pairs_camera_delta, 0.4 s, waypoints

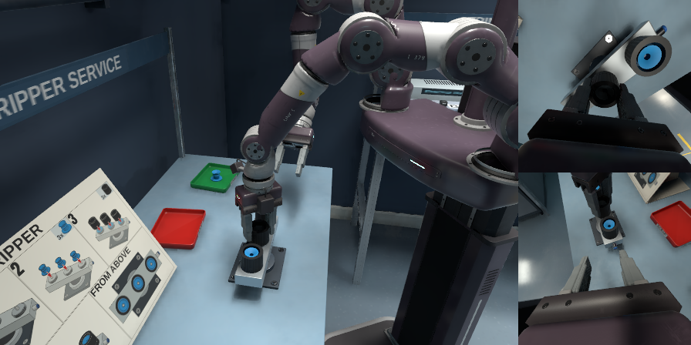R 77 -8 972, -26 92 -28, -94 -17 31, 52. L -1 137 839, 0 88 48, 91 -21 37, 48. Base. Camera 638, 0 -87 -49

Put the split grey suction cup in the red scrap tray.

R: position x=+0 y=+0 z=+0 | L: position x=+0 y=-3 z=-2 rotation rx=+0.2 ry=-36.6 rz=-20.2 grip=-10 | base forward=+0 left=+0 turn_left=+0.0
